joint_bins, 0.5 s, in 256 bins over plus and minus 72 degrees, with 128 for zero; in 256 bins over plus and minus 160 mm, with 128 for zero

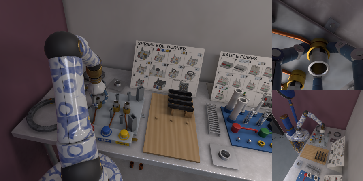R joints -30 30 -18 104 11 48 6, 499 127 42, 0 -1 -100, 100 3 0, 34, tips 0 -24 146, 23 13 146, -22 12 146. Torso joints 448. Base. Camera -159 -168 701, 77 11 -62, 18 -98 6

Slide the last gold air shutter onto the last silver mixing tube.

128 128 128 128 128 128 128 85 128 120 129 136 132 129 120 133 129 128 128 128 128
